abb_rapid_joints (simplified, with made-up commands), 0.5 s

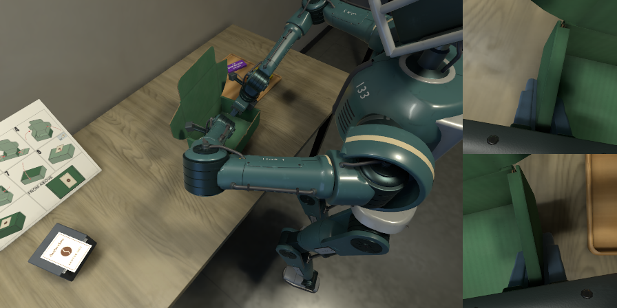R joints 89 27 -120 99 54 -57 91, 511 -112 49, 43 0 -90, -2 -100 0, 9. L joints 92 26 -124 98 56 -52 89, 522 118 50, 43 -1 -90, -2 -100 -1, 9. Torso joints 430. Base. Camera 152 582 863, 28 -51 -81, -89 -46 -2
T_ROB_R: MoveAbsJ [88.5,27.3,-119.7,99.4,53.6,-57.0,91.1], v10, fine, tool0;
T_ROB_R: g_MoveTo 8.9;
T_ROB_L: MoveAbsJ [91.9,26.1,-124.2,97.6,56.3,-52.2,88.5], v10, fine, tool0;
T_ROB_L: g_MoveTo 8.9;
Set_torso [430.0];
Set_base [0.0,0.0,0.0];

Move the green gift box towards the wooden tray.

T_ROB_R: MoveAbsJ [85.1,26.3,-120.1,96.7,50.7,-55.5,92.0], v60, fine, tool0;
T_ROB_R: g_MoveTo 0.0;
T_ROB_L: MoveAbsJ [88.2,25.0,-124.5,94.7,53.3,-50.9,89.7], v60, fine, tool0;
T_ROB_L: g_MoveTo 0.0;
Set_base [-0.1,0.1,0.0];
